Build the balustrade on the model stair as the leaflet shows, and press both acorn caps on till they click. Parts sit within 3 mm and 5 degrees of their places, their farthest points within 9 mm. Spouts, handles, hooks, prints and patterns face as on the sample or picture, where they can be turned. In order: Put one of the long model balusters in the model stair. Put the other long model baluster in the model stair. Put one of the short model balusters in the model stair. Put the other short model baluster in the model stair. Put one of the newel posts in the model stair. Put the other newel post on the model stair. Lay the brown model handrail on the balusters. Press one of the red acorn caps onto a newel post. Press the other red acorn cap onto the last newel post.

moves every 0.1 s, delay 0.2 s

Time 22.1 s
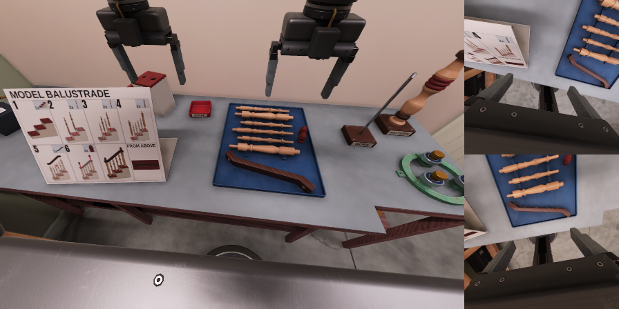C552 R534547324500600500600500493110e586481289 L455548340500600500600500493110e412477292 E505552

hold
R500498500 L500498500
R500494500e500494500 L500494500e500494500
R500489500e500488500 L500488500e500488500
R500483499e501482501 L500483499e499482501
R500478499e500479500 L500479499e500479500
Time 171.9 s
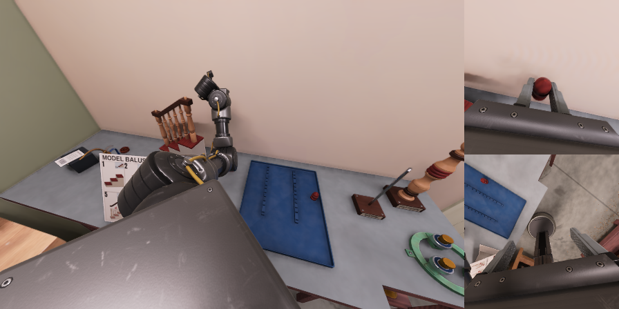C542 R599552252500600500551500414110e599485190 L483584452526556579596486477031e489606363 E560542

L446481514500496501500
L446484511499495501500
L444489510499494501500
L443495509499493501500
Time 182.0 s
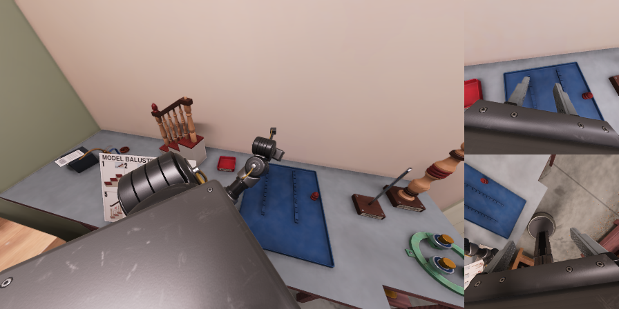C542 R599552253500600500551500414110e599485190 L557634389543569558579503438049e484642321 E560542

L544531475499506500500
L543532476499506500500
L542532475499506500500
L541531475499506500500
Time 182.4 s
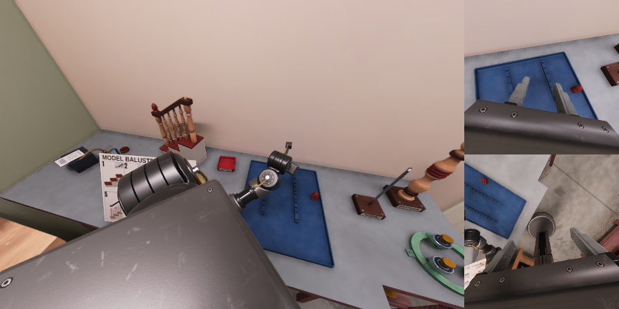C542 R599552253500600500550500414110e599485190 L575648379547570553573502432049e490643315 E560542

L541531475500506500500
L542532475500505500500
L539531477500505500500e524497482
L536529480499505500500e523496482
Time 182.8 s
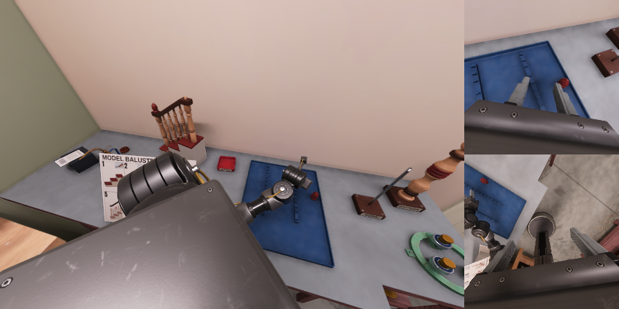C542 R599552253500600500551500414110e599485190 L590659370551571549568502427049e496643310 E560542

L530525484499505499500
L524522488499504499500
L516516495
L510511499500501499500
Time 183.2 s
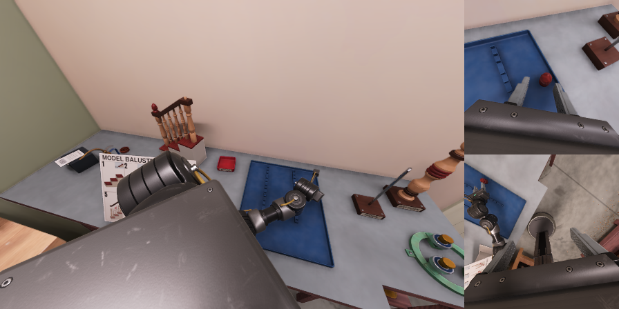C542 R599552253500600500550500414110e599485190 L605672362555571545563500422049e506641303 E560542

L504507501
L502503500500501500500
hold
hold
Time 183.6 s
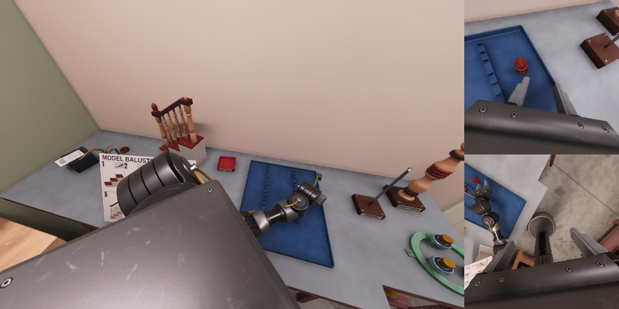C542 R599552253500600500551500414110e599485190 L608675362556571544562500422049e509640302 E560542

L499499500
L497498504
L494496510
L491495518
L489494526
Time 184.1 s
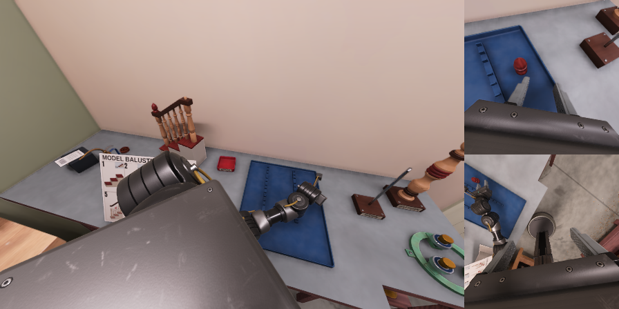C542 R599552253500600500550500414110e599485190 L607675363556571544562500421049e508640303 E560542

L491496528
L496500526
L500505519
L502506512
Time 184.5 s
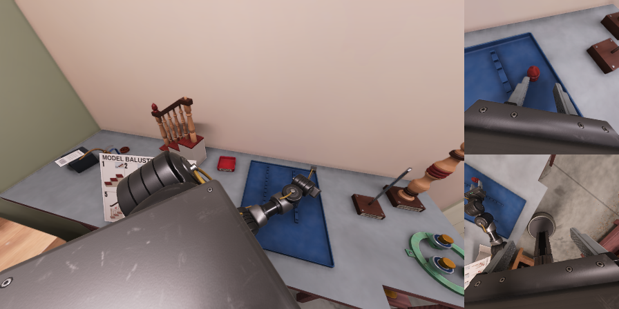C542 R599552253500600500551500414110e599485190 L604673372556571544562500421049e508639308 E560542

L503505505
hold
hold
hold
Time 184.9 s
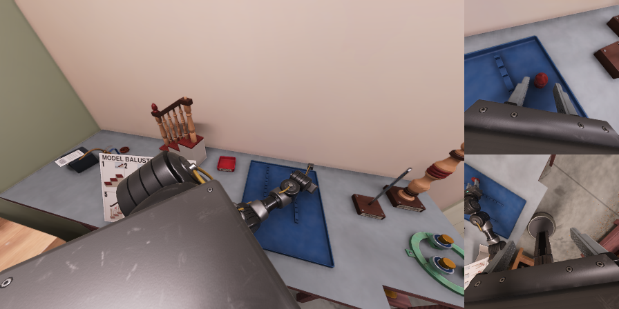C542 R599552253500600500551500414110e599485190 L604675377556571544562500421049e509638309 E560542

L503507502
L507513505
L509517507
L510517508
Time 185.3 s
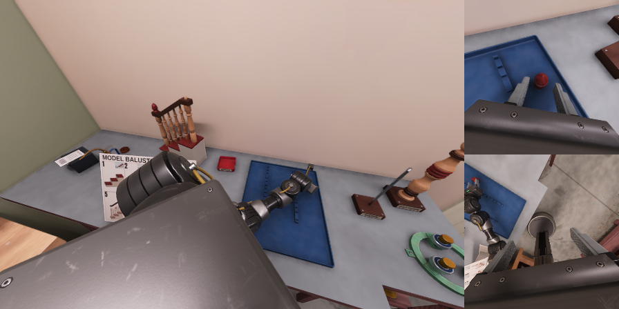C542 R599552253500600500550500414110e599485190 L605677378556571544562500421049e510638310 E560542

L508516507
L507512505
L504509503
L503505502
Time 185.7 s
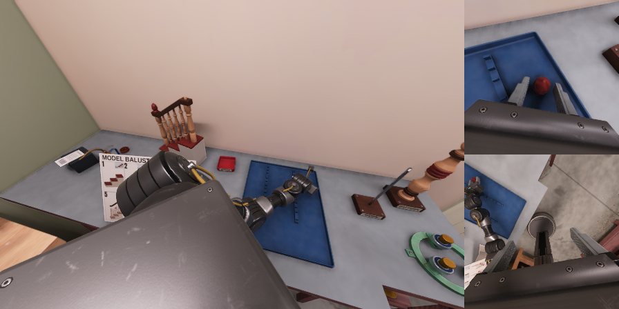C542 R599552253500600500551500414110e599485190 L609684381556571544562500421049e514635313 E560542

hold
hold
hold
L500500500500500500460
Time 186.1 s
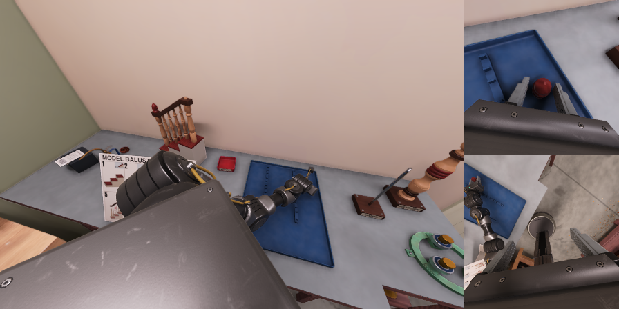C542 R599552253500600500551500414110e599485190 L610686381556571544562500421049e516633314 E560542

L500500500500500500460
L500500500500500500460
L500500500500500500460
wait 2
L500496500
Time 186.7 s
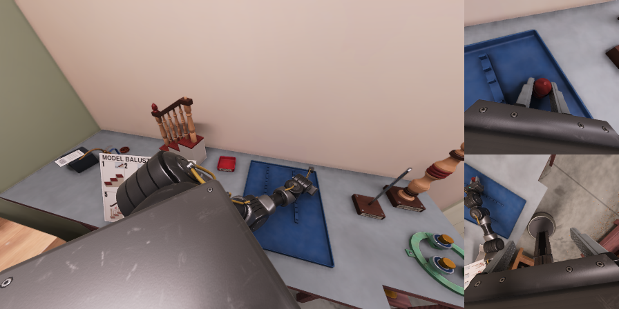C542 R599552253500600500551500414110e599485190 L610686381556571544562500421031e516633314 E560542

L500490500
L500480500
L500471500
L500469500
L499474500
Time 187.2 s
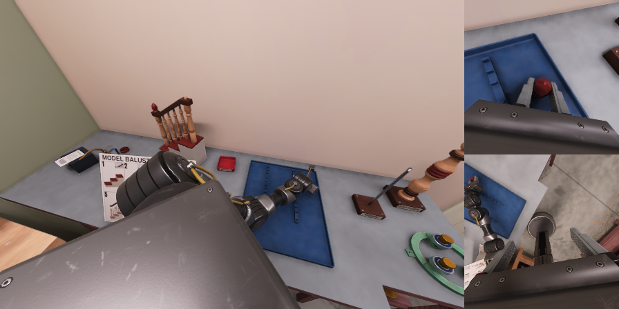C542 R599552253500600500551500414110e599485190 L610680381556571544562500421031e515634314 E560542

L500483500
L500492500
hold
hold
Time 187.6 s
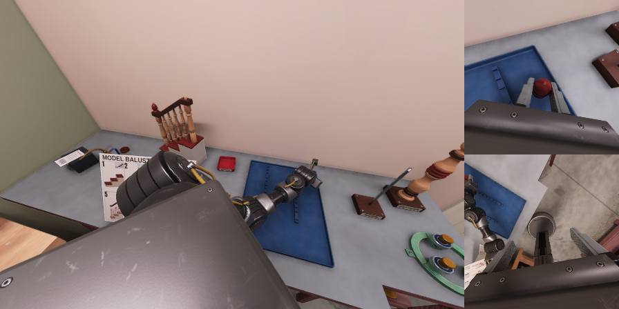C542 R599552253500600500550500414110e599485190 L610671382556571544562500421031e515634314 E560542

hold
L491495502500499498500
L481489506500499497500
L470482510501498495500
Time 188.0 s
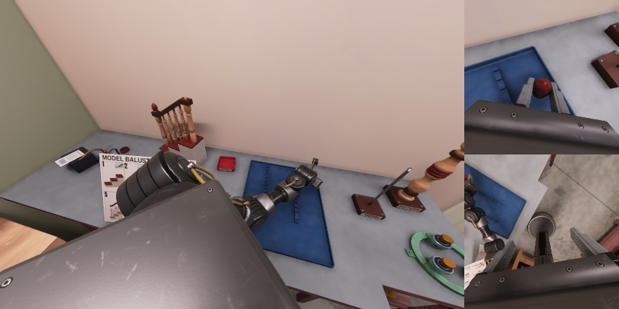C542 R599552253500600500551500414110e599485190 L609670382556570544562500422031e514635313 E560542

L464477511502497493500
L458474512503496492500
L454472513504495492500
L452472513505494493500
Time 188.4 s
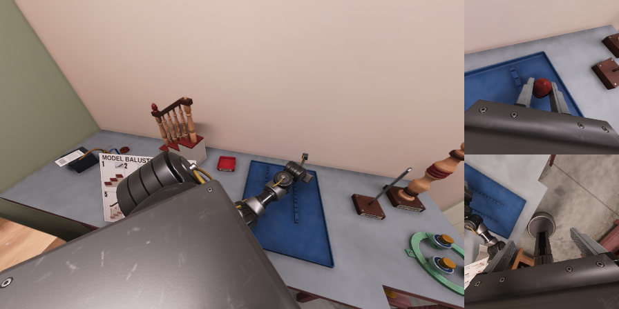C542 R599552252500600500551500414110e599485190 L595661386560564548565496424031e504640309 E560542

L451472512506493493500
L451472511506492493500
L450472510507491494500
L450470509508490494500
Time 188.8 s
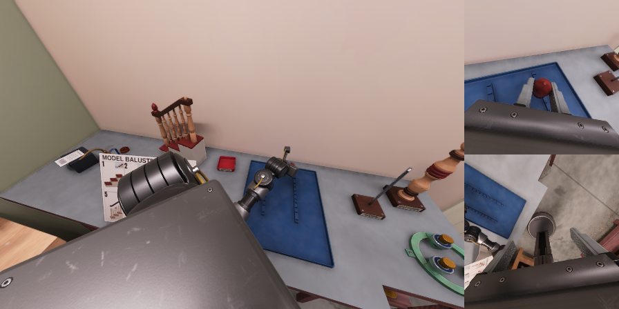C542 R599552253500600500550500414110e599485190 L575650391561554558571495430031e492645304 E560542

L451469509508490495500
L451468509508489495500
L452467508508488496500
L452468508507488497500e492502487
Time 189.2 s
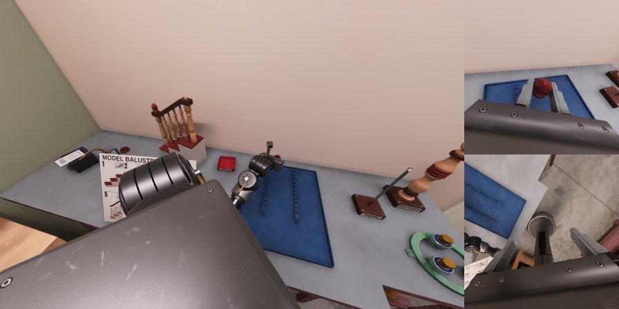C542 R599552253500600500550500414110e599485190 L554637394555542572580496440031e481648300 E560542

L451467510506487498500
L451468511506487498500
L452469512506486499500
L451469514505486499500
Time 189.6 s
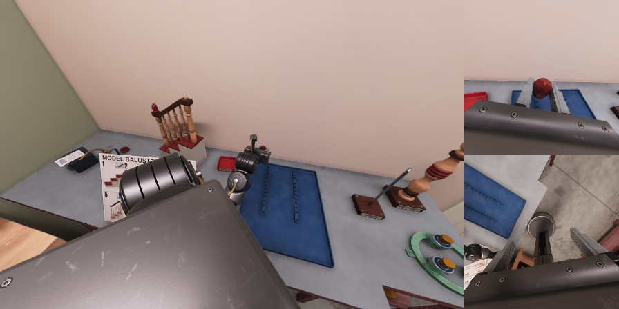C542 R599552253500600500550500414110e599485190 L537625397545534582588497453031e478649296 E560542

L451468516504485499500
L451469518504485499500
L452470519504484499500
L452470519503484499500
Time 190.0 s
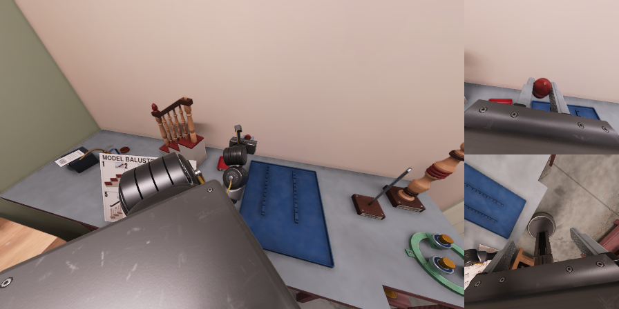C542 R599552253500600500550500414110e599485190 L515610403526527593596499473031e488647297 E560542

L453471518503483498500
L456474516502483498500
L458476514501484498500
L460478512500484498500
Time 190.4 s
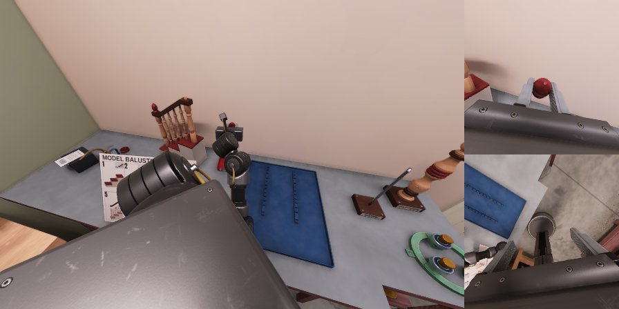C542 R599552253500600500551500414110e599485190 L495598410506522598600497495031e511638307 E560542

L462479511499483498500
L464479512497483497500
L466479514494483497500
L466478517491483496500
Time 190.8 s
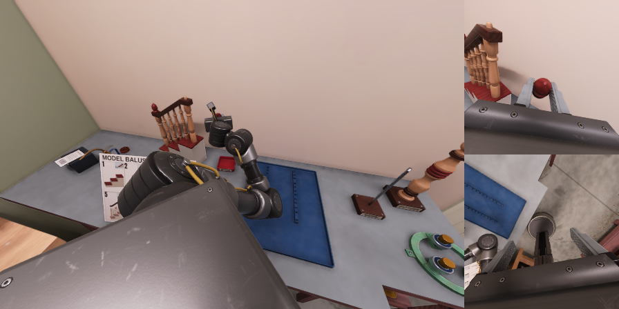C542 R599552253500600500551500414110e599485190 L481590414487521597599495515031e528623318 E560542

L466477519488484496500
L466476520486486496500
L465475520485488496500
L463476521484490495500e481420543
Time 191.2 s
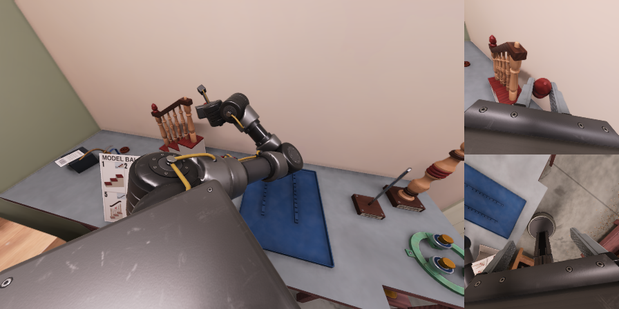C542 R599552253500600500550500414110e599485190 L465580422465537586591493540031e541583343 E560542

L463478522484491494500e473421536
L464481523484492494500e466431533
L466486521486493494500e465445525
L471492518489494495500e467457519
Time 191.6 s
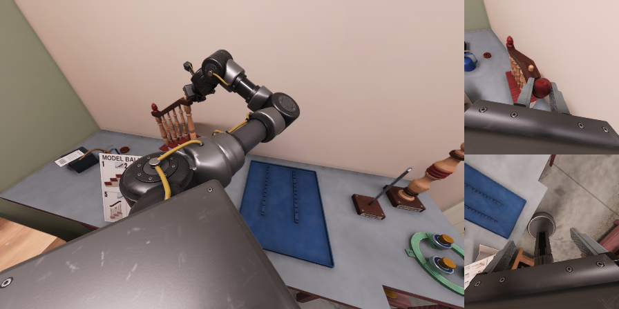C542 R599552253500600500550500414110e599485190 L450571431458558570585497553031e530552359 E560542

L477498514491495496500e471469514
L486503509494497498500e481485509
L493506505497498499500
L498504502
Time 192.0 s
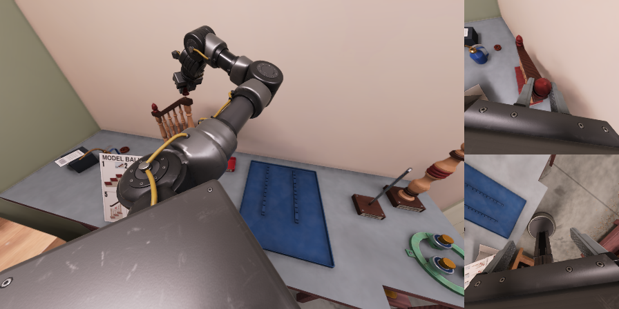C542 R599552252500600500551500414110e599485190 L440570437458570558581500559031e519538365 E560542

hold
L501500499500500500500
L500500499
hold
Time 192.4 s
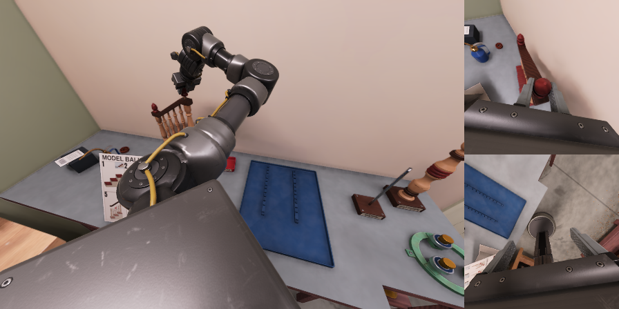C542 R599552253500600500550500414110e599485190 L439571438457570557580500560031e517538366 E560542

hold
hold
L500501501
L500502501
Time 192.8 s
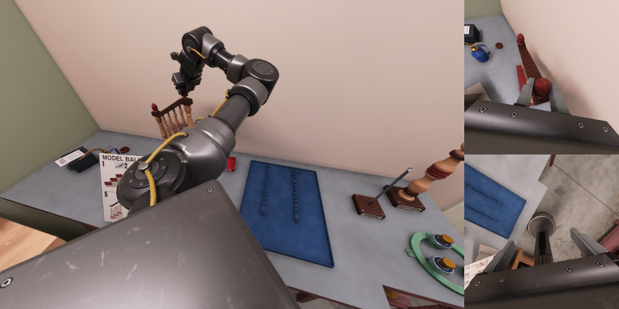C542 R599552253500600500551500414110e599485190 L439571438457570557580500560031e518538366 E560542

L500503501
L500503501
L500503500
L500504500
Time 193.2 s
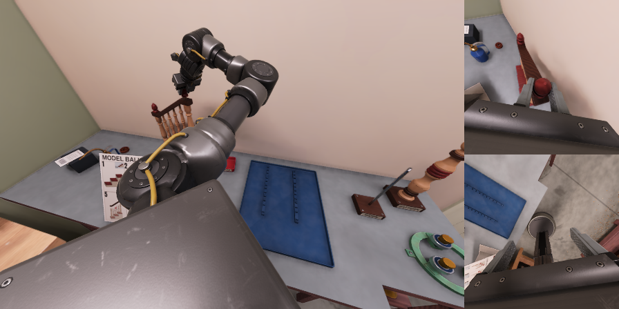C542 R599552253500600500551500414110e599485190 L439572438457570557580500560031e517539366 E560542

L500505500
L500506500
L500506499500500499500
L500506499
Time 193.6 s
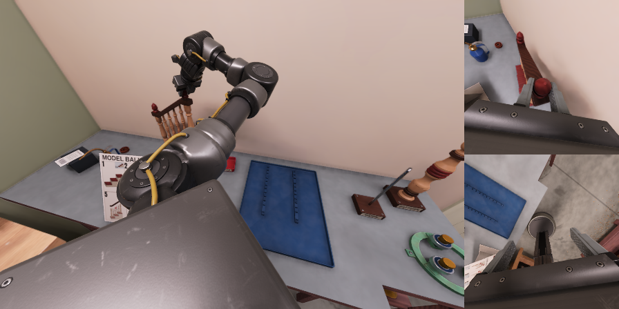C542 R599552253500600500551500414110e599485190 L439574438457570557580500560031e518541366 E560542

L500505500
L500506500499500500500
L500508500
L500510500
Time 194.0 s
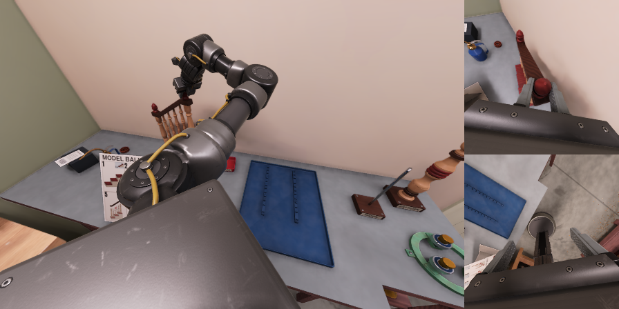C542 R599552253500600500550500414110e599485191 L439576438458570557580500560031e518542367 E560542

L500512501498500498500
L500514502
L500514503
L500514503
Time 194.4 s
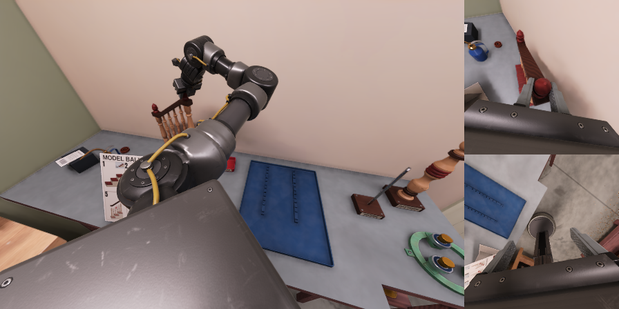C542 R599552253500600500551500414110e599485191 L439576439457570558580500559031e518543368 E560542

hold
hold
L500511504
L500507504498500499500
L499504504
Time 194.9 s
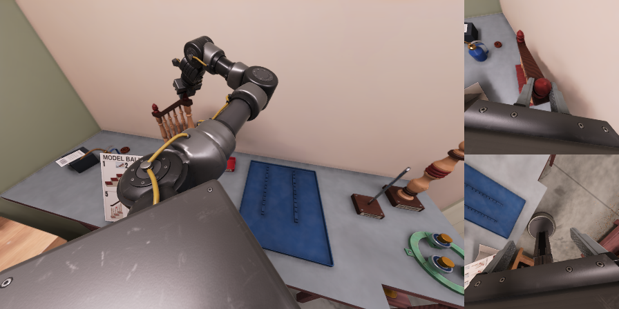C542 R599552253500600500551500414110e599485192 L439576439457570558580500559031e518543368 E560542

L499501503499500499500
hold
L500500500500500500518
hold
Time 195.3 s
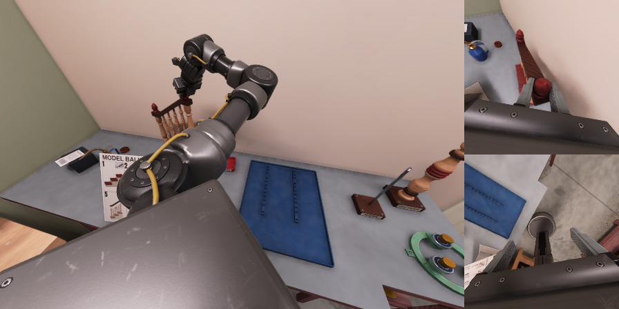C542 R599552253500600500551500414110e599485190 L439576438458570557580500559031e518542367 E560542

hold
hold
L500500500
hold
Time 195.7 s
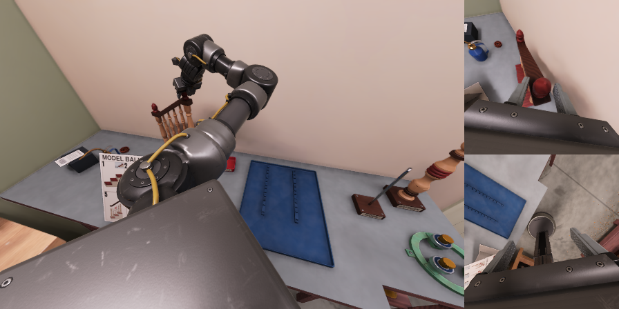C542 R599552253500600500550500414110e599485190 L439576438458570557580500559049e518542367 E560542

hold
L503494495501500501500
L507487491503500502500
L511480485505500503500
L514475481506500504531
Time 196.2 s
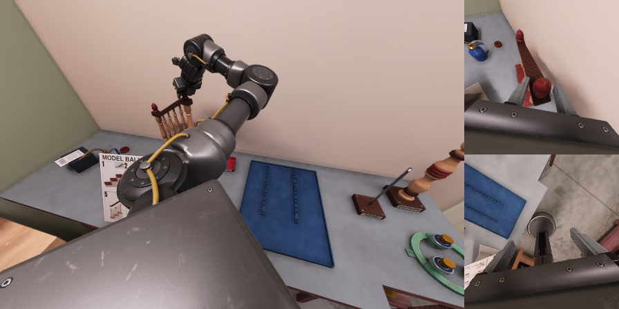C542 R599552252500600500550500414110e599485190 L439575438457570557580500559049e518542366 E560542

L515472480506500505500
L515472480506500505500
L512477483505500504500
L510481486505500503500
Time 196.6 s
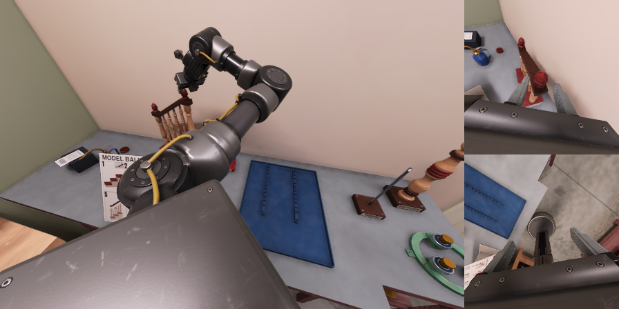C542 R599552253500600500550500414110e599485190 L445564430453562563581500559060e529541359 E560542

L506486490503500503500
L504490493502499502500
L502496497501499501500
L501499499
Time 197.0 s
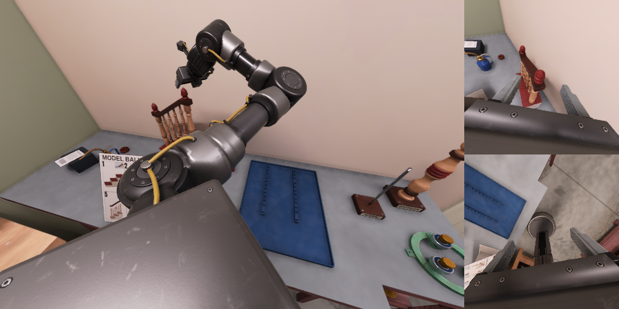C542 R599552253500600500550500414110e599485190 L449557425451556567581500559080e534541355 E560542

hold
hold
hold
hold
